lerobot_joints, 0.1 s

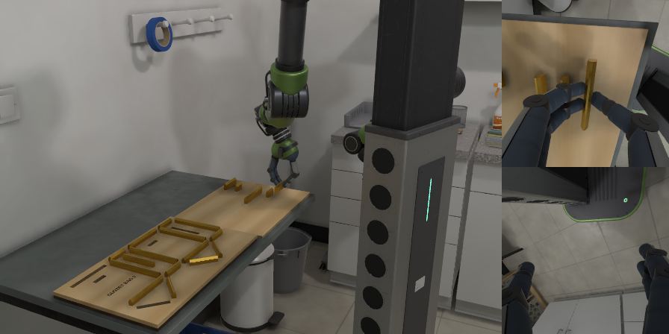R joints 0 -28 84 0 -113 0, 71 -222 804, -28 0 -96, 96 0 -28, 126, tips 0 -75 146, 12 74 147, -12 74 147. L joints -36 7 70 28 -97 54, 368 -40 861, 10 3 -99, -94 -33 -11, 3, tips 0 14 144, 12 -7 146, -12 -7 146. Torso joints 827. Base. Camera -803 1182 1484, 70 -64 -32, -68 -73 -1
{"right_j1.pos": 0.0, "right_j2.pos": -28.1, "right_j3.pos": 84.4, "right_j4.pos": 0.0, "right_j5.pos": -112.5, "right_j6.pos": 0.1, "right_grip.pos": 100, "right_thumb_x.pos": 0.0, "right_thumb_y.pos": -74.9, "right_thumb_z.pos": 145.6, "right_index_x.pos": 11.5, "right_index_y.pos": 73.7, "right_index_z.pos": 146.7, "right_middle_x.pos": -11.5, "right_middle_y.pos": 73.7, "right_middle_z.pos": 146.7, "left_j1.pos": -36.4, "left_j2.pos": 7.3, "left_j3.pos": 70.3, "left_j4.pos": 27.7, "left_j5.pos": -97.3, "left_j6.pos": 54.3, "left_grip.pos": 3, "left_thumb_x.pos": 0.0, "left_thumb_y.pos": 13.8, "left_thumb_z.pos": 143.5, "left_index_x.pos": 11.5, "left_index_y.pos": -6.8, "left_index_z.pos": 146.0, "left_middle_x.pos": -11.5, "left_middle_y.pos": -6.8, "left_middle_z.pos": 146.0, "t1.pos": 826.8, "forward.pos": 0.0, "left.pos": 0.0, "turn_left.pos": 0.0}

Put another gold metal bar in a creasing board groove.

{"right_j1.pos": -0.1, "right_j2.pos": -28.1, "right_j3.pos": 84.4, "right_j4.pos": 0.0, "right_j5.pos": -112.5, "right_j6.pos": 0.2, "right_grip.pos": 100, "right_thumb_x.pos": 0.0, "right_thumb_y.pos": -74.8, "right_thumb_z.pos": 145.6, "right_index_x.pos": 11.5, "right_index_y.pos": 73.6, "right_index_z.pos": 146.8, "right_middle_x.pos": -11.5, "right_middle_y.pos": 73.6, "right_middle_z.pos": 146.8, "left_j1.pos": -31.9, "left_j2.pos": 3.3, "left_j3.pos": 77.3, "left_j4.pos": 22.6, "left_j5.pos": -106.2, "left_j6.pos": 42.6, "left_grip.pos": 0, "left_thumb_x.pos": 0.0, "left_thumb_y.pos": -12.2, "left_thumb_z.pos": 129.5, "left_index_x.pos": 11.5, "left_index_y.pos": 13.8, "left_index_z.pos": 134.2, "left_middle_x.pos": -11.5, "left_middle_y.pos": 13.8, "left_middle_z.pos": 134.2, "t1.pos": 826.9, "forward.pos": 0.1, "left.pos": 0.0, "turn_left.pos": 0.0}
